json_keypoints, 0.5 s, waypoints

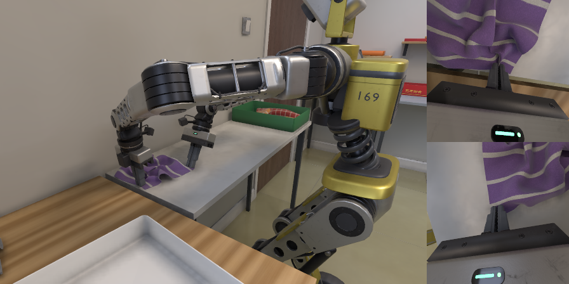R 412 193 16, 0 44 -90, 100 3 1, 3. L 453 378 14, 1 -14 -99, -100 0 -1, 3. Base. Camera -150 805 413, 57 -74 -35, -79 -61 1
{"right": {"points": [412.3, 140.0, 124.0, 400.4, 192.9, 16.3, 423.5, 193.6, 16.6]}, "left": {"points": [452.4, 394.1, 133.3, 441.7, 377.9, 14.4, 464.3, 377.8, 14.5]}, "base": [0.0, 0.0, 0.000]}

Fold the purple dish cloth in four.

{"right": {"points": [410.5, 137.5, 116.0, 395.5, 188.4, 7.5, 422.5, 189.2, 7.5]}, "left": {"points": [451.1, 394.3, 127.4, 440.6, 378.2, 8.5, 460.6, 378.1, 8.4]}}
